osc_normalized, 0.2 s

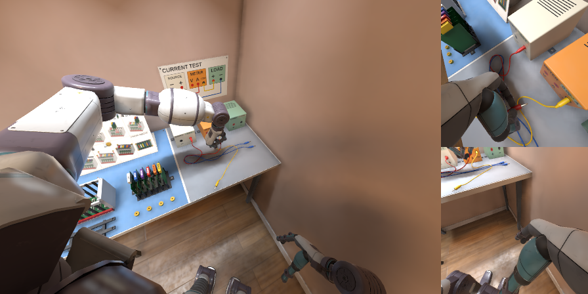R 231 -201 -21, -35 45 -82, 93 4 -37, 119, tips 21 -14 152, 30 130 154, 6 130 154. L 664 211 68, 41 -37 -83, 54 -64 55, 0, tips 23 -45 133, 27 -70 135, 9 -56 79. Base. Head 19 49. Camera 100 25 724, 62 21 -76, 32 -95 0

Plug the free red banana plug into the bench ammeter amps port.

[0.000, 0.000, 0.000, 0.000, 0.000, 0.000, -1.00, 0.000, 0.000, 0.000, 0.000, 0.000, 0.000, 0.000, 0.000, 0.000, 0.049, -0.009, -0.073, -0.093, -0.069, 0.200, 1.00, 0.000, 0.000, 0.000, 0.000, 0.000, 0.000, 0.000, 0.000, 0.000, 0.000, 0.000, 0.000, 0.000, 0.000]
